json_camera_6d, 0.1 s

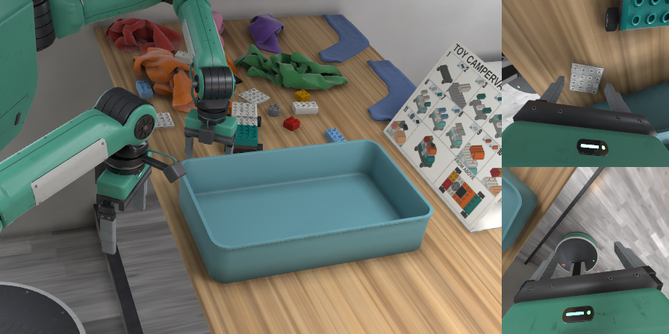R -208 94 1225, -10 81 57, -28 53 -80, 110. L -100 -13 1729, -11 81 57, 97 22 -14, 80. Base. Camera 1025, 10 -81 -57
{"right": {"position": [-0.208, 0.094, 1.225], "rotation": [0.956, 0.240, -0.169, -0.275, 0.530, -0.802], "gripper": 0.110}, "left": {"position": [-0.100, -0.013, 1.729], "rotation": [0.239, -0.539, 0.808, 0.965, 0.223, -0.137], "gripper": 0.080}, "base": [0.000, 0.000, 0.000]}

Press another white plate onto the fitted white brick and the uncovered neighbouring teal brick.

{"right": {"position": [-0.208, 0.094, 1.225], "rotation": [0.956, 0.241, -0.169, -0.275, 0.529, -0.803], "gripper": 0.110}, "left": {"position": [-0.102, -0.001, 1.739], "rotation": [0.239, -0.538, 0.808, 0.965, 0.221, -0.138], "gripper": 0.080}, "base": [0.000, 0.000, 0.000]}
